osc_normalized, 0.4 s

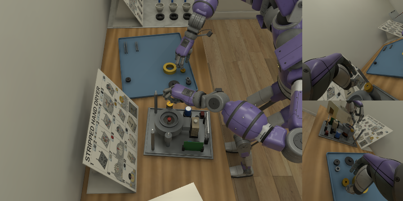R 457 -123 65, 0 0 -100, 63 77 0, 40, tips 15 20 124, 23 74 126, 6 74 126, -10 41 66. L 545 200 168, 47 -25 -85, -73 43 -53, 11, tips 15 -36 123, 24 -61 125, 6 -61 124, -10 -40 65. Base. Camera 611 904 1027, 1 -63 -78, -100 0 -1

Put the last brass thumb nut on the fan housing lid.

[0.000, 0.000, 0.000, 0.000, 0.000, 0.000, 0.17, 0.000, 0.000, 0.000, 0.000, 0.000, 0.000, 0.000, 0.000, 0.000, 0.000, 0.000, 0.000, 0.003, 0.015, 0.018, -0.046, -0.044, 0.177, 0.76, 0.002, 0.001, -0.006, 0.001, 0.010, -0.003, 0.000, 0.008, -0.003, 0.000, 0.000, 0.001, 0.000, 0.000, 0.000]
